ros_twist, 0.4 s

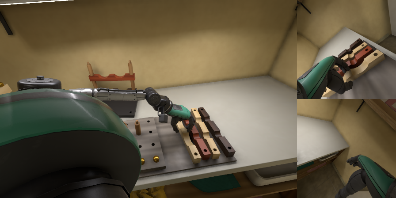R 463 -94 333, 0 0 -100, 100 0 0, 96, tips 15 -12 123, 21 106 124, 4 106 125, -13 107 122, -28 104 102. L 425 358 51, 10 -5 -99, -88 46 -11, 32, tips 15 -23 124, 24 -71 126, 6 -71 125, -10 -40 66, -21 -39 59. Base. Head 56 33. Camera 82 72 520, 44 69 -57, 82 -57 -6

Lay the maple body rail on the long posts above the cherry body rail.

right_twist: {linear: {x: 0.000, y: 0.000, z: 0.000}, angular: {x: 0.00, y: 0.00, z: 0.00}}
right_gripper: {position: 0.096}
right_thumb: {thumb_x: 0.000, thumb_y: 0.000, thumb_z: 0.000}
right_index: {index_x: 0.000, index_y: 0.000, index_z: 0.000}
right_middle: {middle_x: 0.000, middle_y: 0.000, middle_z: 0.000}
right_ring: {ring_x: 0.000, ring_y: 0.000, ring_z: 0.000}
right_little: {little_x: 0.000, little_y: 0.000, little_z: 0.000}
left_twist: {linear: {x: -0.002, y: 0.000, z: 0.021}, angular: {x: 0.00, y: 0.01, z: 0.00}}
left_gripper: {position: 0.031}
left_thumb: {thumb_x: 0.000, thumb_y: 0.000, thumb_z: 0.000}
left_index: {index_x: 0.000, index_y: 0.000, index_z: 0.000}
left_middle: {middle_x: 0.000, middle_y: 0.000, middle_z: 0.000}
left_ring: {ring_x: 0.000, ring_y: 0.000, ring_z: 0.000}
left_little: {little_x: 0.000, little_y: 0.000, little_z: 0.000}
cmd_vel: {linear: {x: 0.000, y: 0.000}, angular: {z: 0.000}}
head: {pan: 0.00, tilt: 0.00}
